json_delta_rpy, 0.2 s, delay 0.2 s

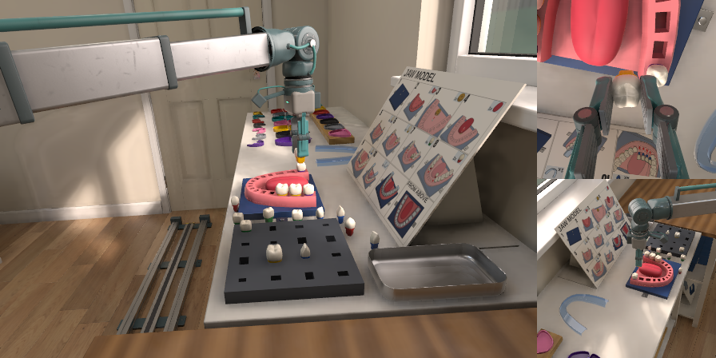R 562 -644 107, -1 1 -100, 97 25 -1, 23. Base. Camera -227 -573 338, 93 1 -36, -1 -100 -6

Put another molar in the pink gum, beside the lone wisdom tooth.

{"arm": {"position": {"x": 1.2, "y": 0.5, "z": -15.1}, "rotation": {"roll": -0.2, "pitch": 0.1, "yaw": -0.4}, "grip": 0.00}}
